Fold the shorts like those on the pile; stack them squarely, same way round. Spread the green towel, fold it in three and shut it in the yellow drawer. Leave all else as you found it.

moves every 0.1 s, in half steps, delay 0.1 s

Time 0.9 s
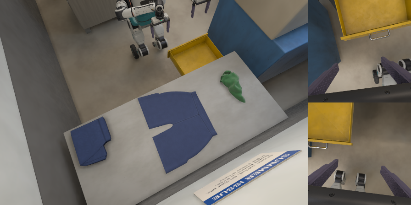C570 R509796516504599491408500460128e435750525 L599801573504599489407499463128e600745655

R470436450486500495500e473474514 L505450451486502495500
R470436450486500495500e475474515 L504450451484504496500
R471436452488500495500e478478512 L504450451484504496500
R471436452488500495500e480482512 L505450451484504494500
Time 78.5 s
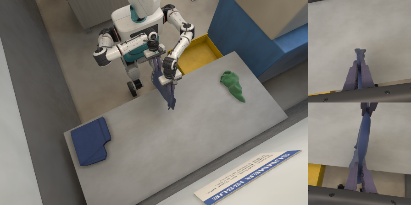C570 R503758407516593466410500457011e426700394 L523758365511597477410500457009e549711444

B480500500
R501500498 B493500499
L501502496500500500500 B500500491
B501500476
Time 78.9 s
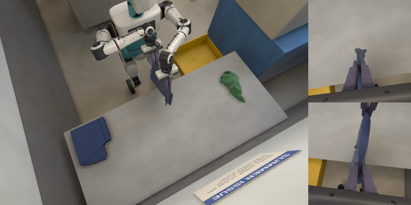C570 R500758414516593466409500457011e422700403 L520758372511597477409500458009e544711453

B500500460
R494498502 L494498502 B499500447
L496500499 B499500438
L498500499 B500500432
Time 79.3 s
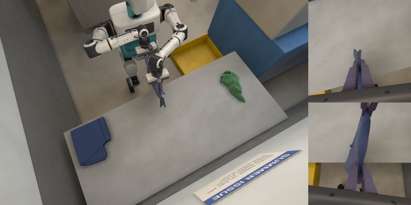C570 R490758409512593465405500468011e411700408 L505758365508597476405500468009e538711444

B500500431
B500500433
B500500440
B500500450
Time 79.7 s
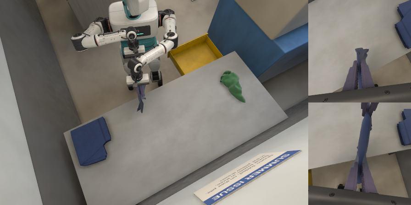C570 R466758405504593463401500490011e391700420 L471759359503597475400500490009e523711429

B500500463
B500500478
R502498501 L504498499
R504498501
